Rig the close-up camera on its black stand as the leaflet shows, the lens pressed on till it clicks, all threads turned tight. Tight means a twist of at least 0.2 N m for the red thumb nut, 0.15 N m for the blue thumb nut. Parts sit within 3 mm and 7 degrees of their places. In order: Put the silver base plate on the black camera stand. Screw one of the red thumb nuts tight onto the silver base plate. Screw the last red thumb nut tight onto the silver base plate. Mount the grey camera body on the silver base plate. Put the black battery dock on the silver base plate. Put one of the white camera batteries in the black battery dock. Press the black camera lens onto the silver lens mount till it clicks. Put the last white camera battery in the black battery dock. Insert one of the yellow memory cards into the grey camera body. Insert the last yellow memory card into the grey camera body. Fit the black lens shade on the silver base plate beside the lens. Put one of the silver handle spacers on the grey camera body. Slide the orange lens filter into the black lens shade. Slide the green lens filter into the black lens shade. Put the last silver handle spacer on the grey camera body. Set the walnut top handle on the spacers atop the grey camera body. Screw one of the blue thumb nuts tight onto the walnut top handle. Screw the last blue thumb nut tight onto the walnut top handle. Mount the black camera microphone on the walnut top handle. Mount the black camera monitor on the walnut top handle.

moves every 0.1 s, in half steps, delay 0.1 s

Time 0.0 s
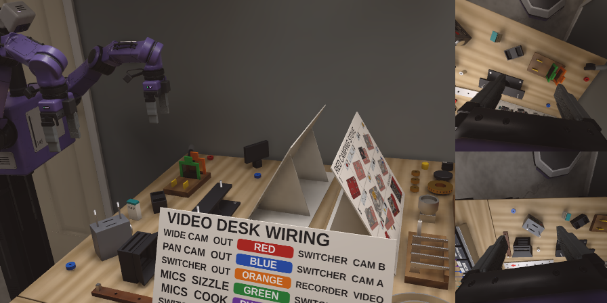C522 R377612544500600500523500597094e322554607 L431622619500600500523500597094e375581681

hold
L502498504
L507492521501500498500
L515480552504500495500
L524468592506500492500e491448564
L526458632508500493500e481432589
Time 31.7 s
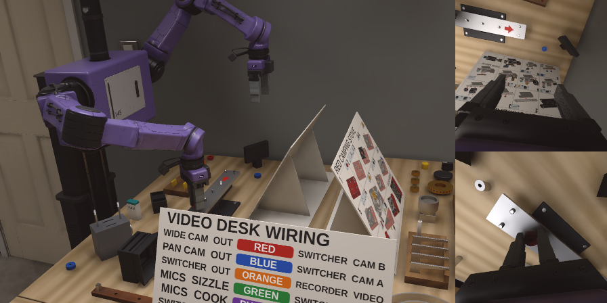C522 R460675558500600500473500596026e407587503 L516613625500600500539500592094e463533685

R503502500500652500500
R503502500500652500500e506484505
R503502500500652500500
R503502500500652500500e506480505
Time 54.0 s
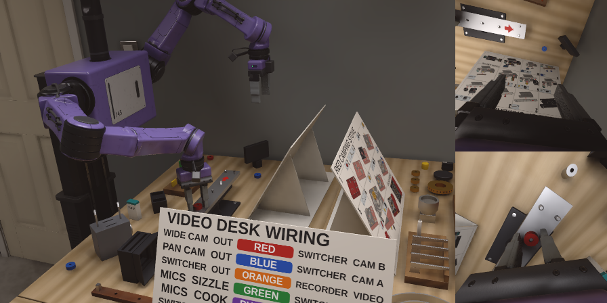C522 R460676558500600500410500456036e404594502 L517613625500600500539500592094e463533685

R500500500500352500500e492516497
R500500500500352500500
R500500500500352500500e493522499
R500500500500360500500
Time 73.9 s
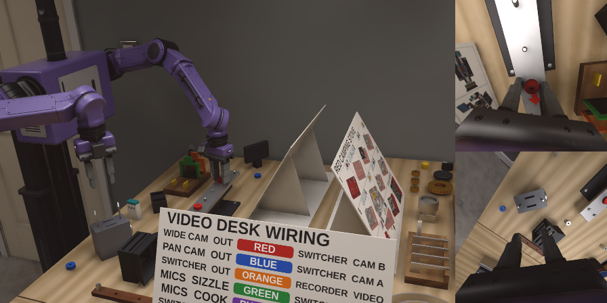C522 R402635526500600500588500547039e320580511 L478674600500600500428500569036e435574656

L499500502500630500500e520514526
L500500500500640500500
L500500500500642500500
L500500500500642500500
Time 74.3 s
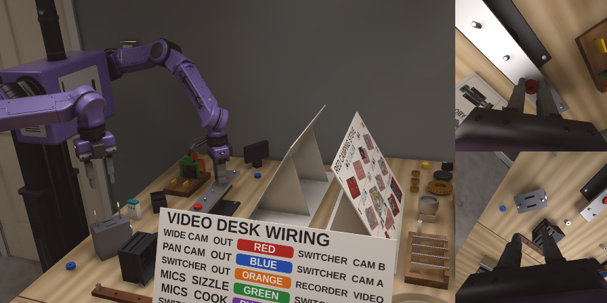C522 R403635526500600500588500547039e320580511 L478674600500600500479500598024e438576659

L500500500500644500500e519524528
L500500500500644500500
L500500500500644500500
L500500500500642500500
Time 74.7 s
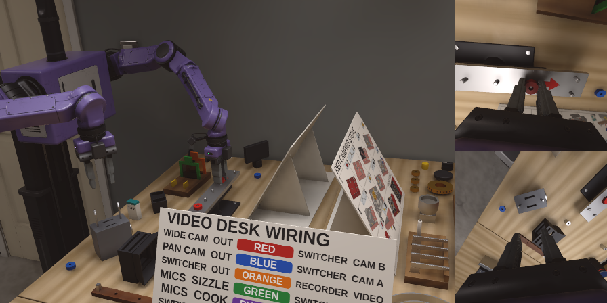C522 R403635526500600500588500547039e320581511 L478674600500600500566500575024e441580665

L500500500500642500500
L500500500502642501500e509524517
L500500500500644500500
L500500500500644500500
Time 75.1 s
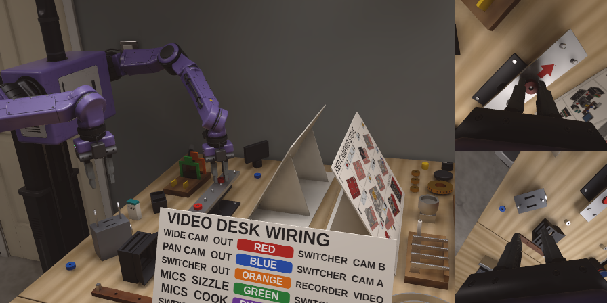C522 R403635526500600500588500547039e320580511 L478675600500600500600500503024e443584667

L500500500500644500500e509528517
L498500499500642500500
L498500499500644500500
Re500498500 L498500499500644500500e506526512
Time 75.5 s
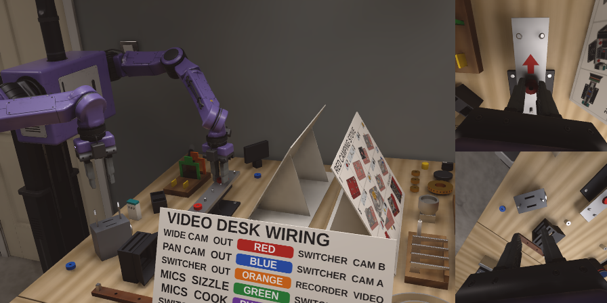C522 R403635526500600500588500547039e320581511 L478675600500600500577500436024e444587670

L498500499500644500500
L498500499500642500500
L498500499500642500500e503524510
L498500499500644500500
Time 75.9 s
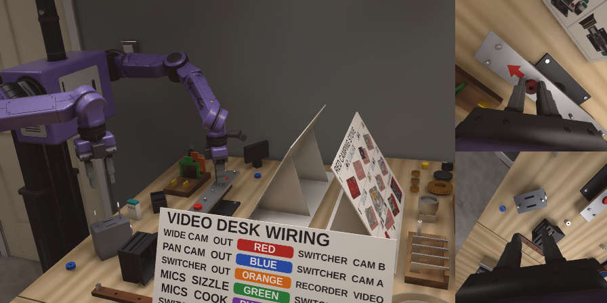C522 R403635526500600500588500547039e320580511 L478675600500600500505500400024e445591672

L497502500500644500500
L497502500500644500500e502526507
L497502500500644500500
L497502500500636500500
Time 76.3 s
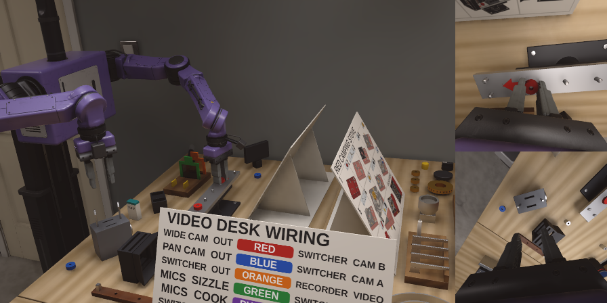C522 R403635526500600500588500547039e320580511 L478675600500600500423500436024e446595674

L497502500500598500500
hold
hold
hold
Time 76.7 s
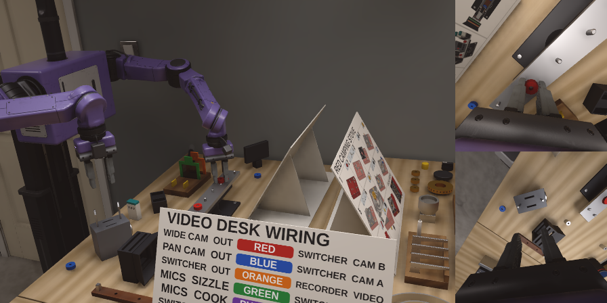C522 R403635526500600500588500547039e320580511 L478675600500600500401500483024e446597674

hold
L498500499500454500512e500500497
L498500499500406500500
L498500499500368500500
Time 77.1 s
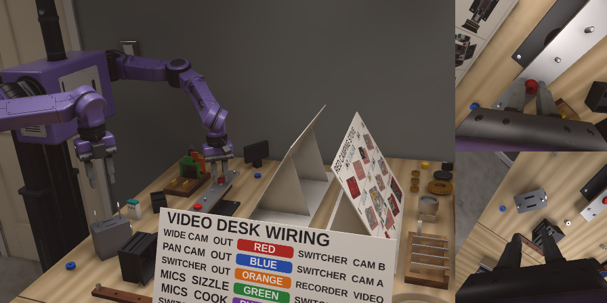C522 R403635526500600500588500547039e320580511 L478675600500600500404500474036e445597674

L500498500500356500500e499480494
L500500503500354500500
L500500503500354500500
L500500500500354500500e497480490
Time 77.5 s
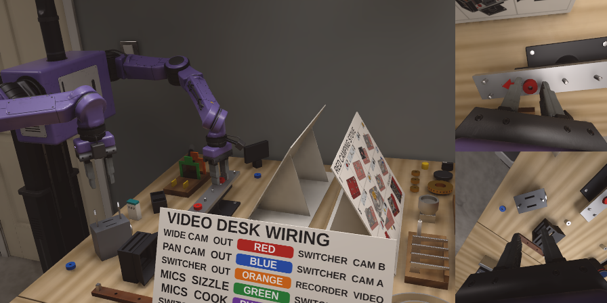C522 R402635526500600500588500547039e320580511 L478675600500600500453500412036e445593673

L500498500500356500500
L500498500500356500500
L500498500500354500500
L500500500500354500500e495478484
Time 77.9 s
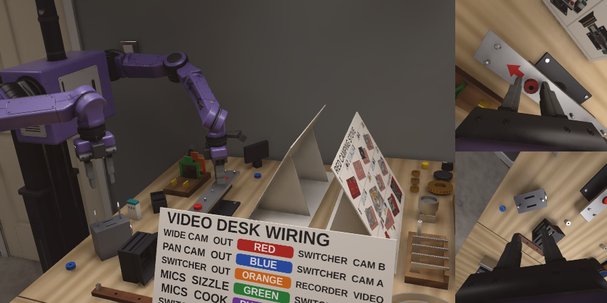C522 R403635526500600500588500547039e320580511 L478675600500600500534500406036e445589671

L500500500500354500500
L500500500500356500500
L502498501500356500500e494480485
L499500502500356500500
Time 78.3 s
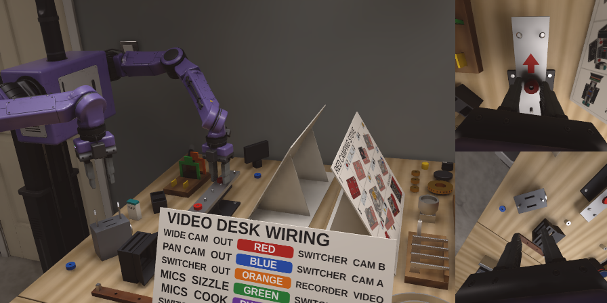C522 R403635526500600500588500547039e320580511 L478675600500600500588500453036e444586669

L500500503500354500500
L499500502500354500500
L500498500500354500500e489480481
L500498500500354500500
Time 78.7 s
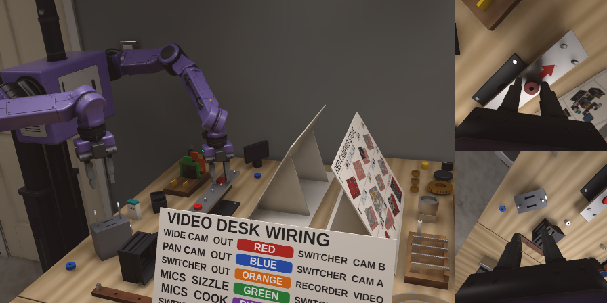C522 R403635526500600500588500547039e320580511 L478675600500600500590500544036e442581665

L500498500500356500500
L500500500500356500500
L500500500500356500500
L500500500500354500500e484484478
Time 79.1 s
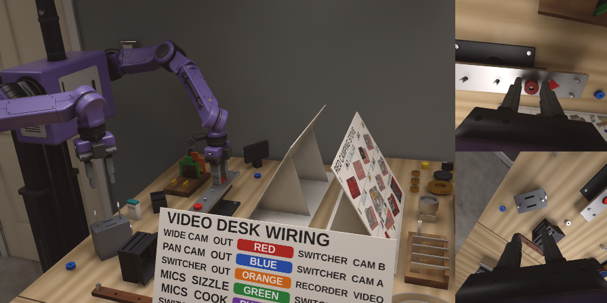C522 R403635526500600500588500547039e320580511 L478675600500600500538499593036e440578662

L500498500498354499500
L500498500498354499500
L500500500498356499500
L500500500500356500500
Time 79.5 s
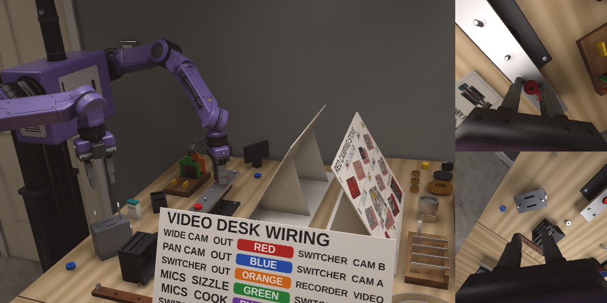C522 R403635526500600500588500547039e320580511 L478675600500600500447500585036e436574657

L500500500500356500500e480490474
L500498500500354500500
L500500500500362500500
L500500500500400500500
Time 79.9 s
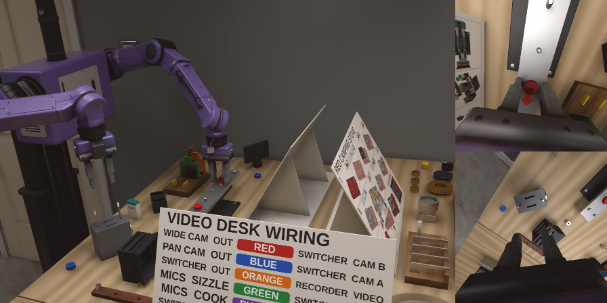C522 R402635526500600500588500547039e320580511 L478675600500600500404500528036e433573654

L500500500
hold
hold
hold
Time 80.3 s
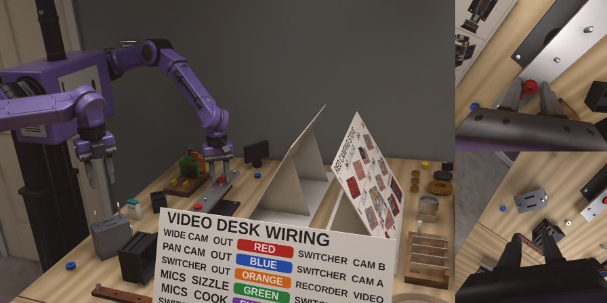C522 R402635526500600500588500547039e320580511 L478675600500600500401500484036e431572651

L502500501500546500464
L502500501500594500500e518506522
L499500502500632500500
L499500502500644500500
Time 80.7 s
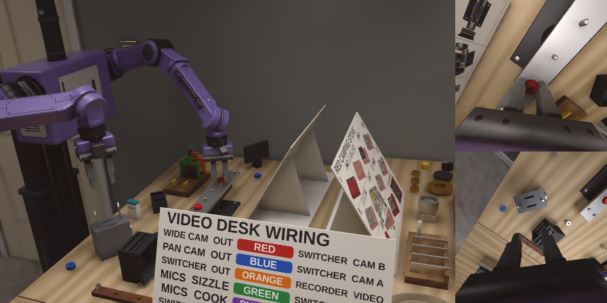C522 R403635526500600500588500547039e320580511 L478675600500600500401500514024e433573654

L499500502500646500500
L500500500502646501500e522518527
L500500500502644501500
L500502500502644501500
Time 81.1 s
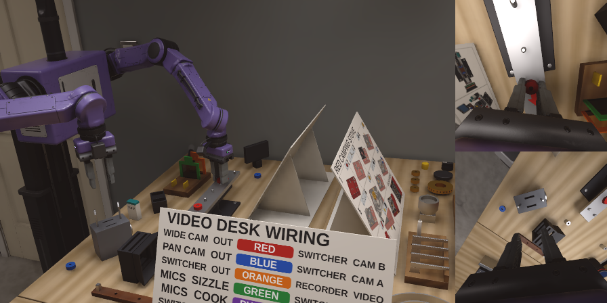C522 R403635526500600500588500547039e320580511 L478675600501600500444500583024e437575658

L500502500502646501500
L500502500502646501500e518522526
L500502500502646501500
L500502500500644500500
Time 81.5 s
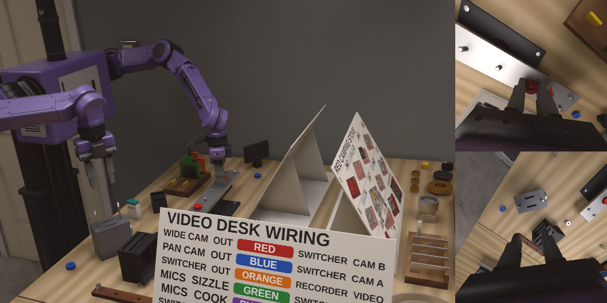C522 R402635526500600500588500547039e320580511 L478675600500600500514500599024e439577661

L500502500500646500500
L500502500500646500500e516528525
L500502500502646501500
L500502500500644500500
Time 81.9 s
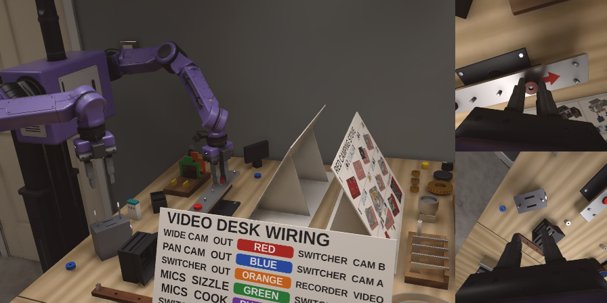C522 R402635526500600500588500547039e320580511 L478675600500600500588500547024e442582666

L500502500500644500500
L500502500500646500500e509526517
L500502500500646500500
L500502500500646500500
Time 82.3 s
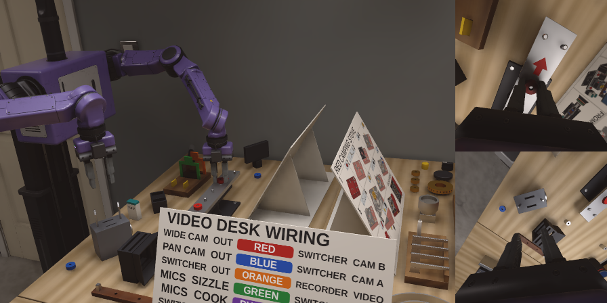C522 R402635526500600500588500547039e320580511 L478675600500600500594500466024e444586669

L500502500500646500500e507526513
L500502500500646500500
L500502500500644500500
L500502500500644500500e504526508
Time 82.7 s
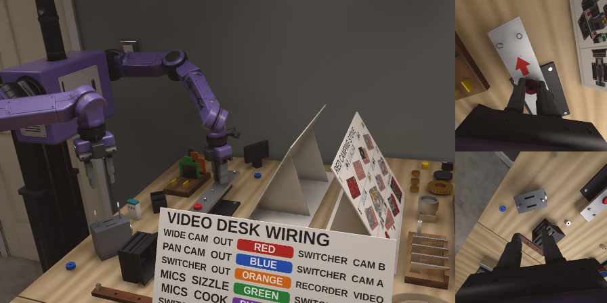C522 R402635526500600500588500547039e320580511 L478675600500600500537500407024e445590671

L500502500500646500500
L500502500500646500500e503528510
L499502502500646500500
L499502502500646500500
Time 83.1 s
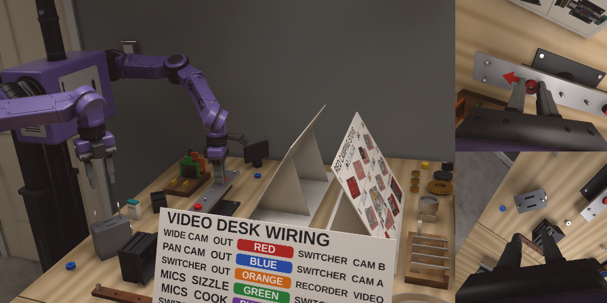C522 R402635526500600500588500547039e320580511 L478675600500600500466500406024e445593672

L499502502500646500500e501524508
L499502502500638500500
L499502502500598500500
L499502502500554500500
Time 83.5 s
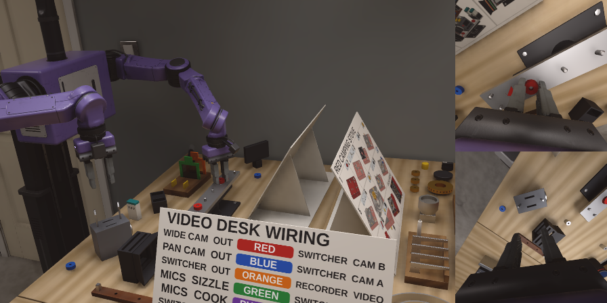C522 R403635526500600500588500547039e320580511 L478675600500600500404500471024e446597674

hold
hold
hold
hold
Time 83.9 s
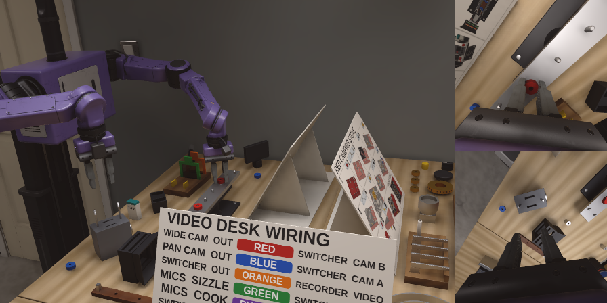C522 R402635526500600500588500547039e320580511 L478675600500600500401500485024e446597674

L500500500500452500512
L499500502500406500500e501488496
L500498500500368500500
L500498500500356500500e501486493
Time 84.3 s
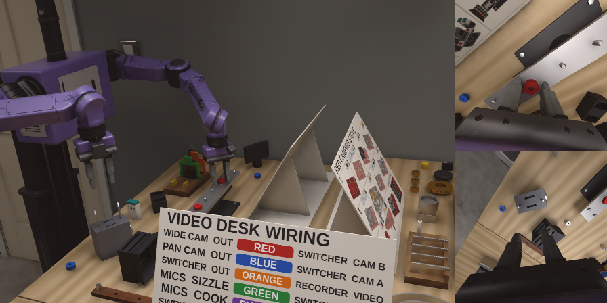C522 R403635526500600500588500547039e320580511 L478675600500600500415500447036e446596674

L500498500500354500500
L500500500500354500500
L500500500500356500500
L500500500500356500500e497478488
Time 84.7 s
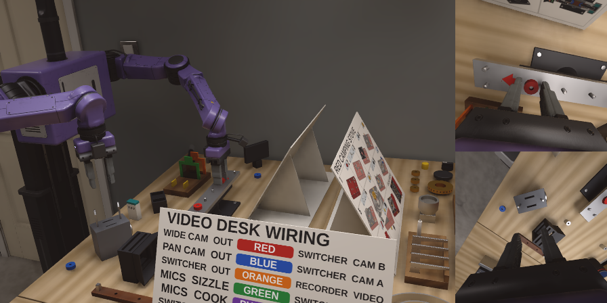C522 R403635526500600500588500547039e320580511 L478675600500600500482500402036e445592672

L500498500500354500500
L500498500500354500500
L499500502500354500500e496478489
L500500500500356500500
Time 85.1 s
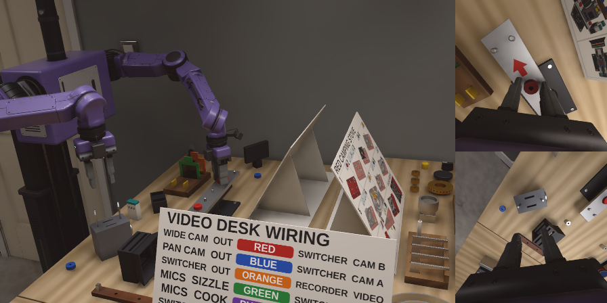C522 R403635526500600500588500547039e320580511 L478675600500600500561500421036e445588670

L500500500500356500500
L500498500500354500500e494480482
L500498500500354500500
L500498500500354500500
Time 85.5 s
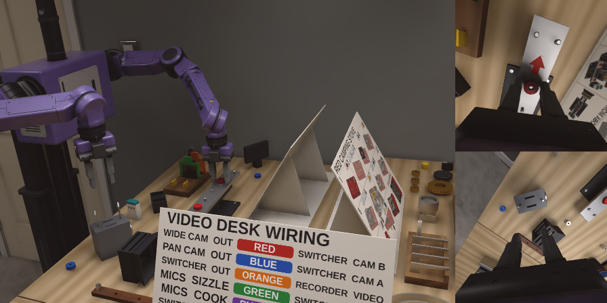C522 R402635526500600500588500547039e320580511 L478675600501600500600499493036e443584668

L499500502499356502500
L500500500499356502500e488476480
L499500502500354500500
L500500500500354500500e488482480
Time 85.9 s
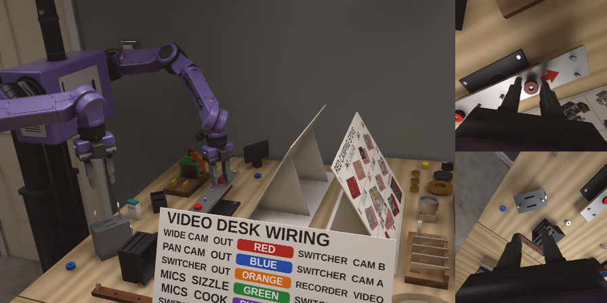C522 R403635526500600500588500547039e320580511 L478675600500600500572500569036e441580664

L500500500500354500500
L500500500500356500500
L500498500500356500500
L500498500500356500500e484484478
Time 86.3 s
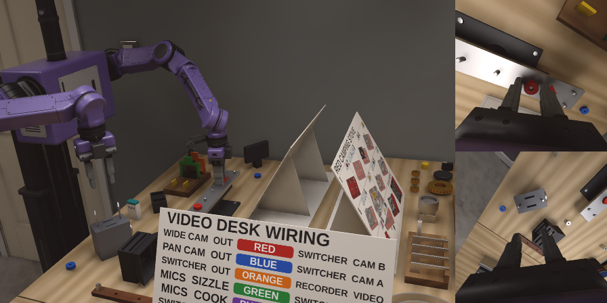C522 R403635526500600500588500547039e320580511 L478675600500600500508500600036e439578661

L500498500500354500500
L500500500500354500500
L502500501500354500500
L500500500500356500500
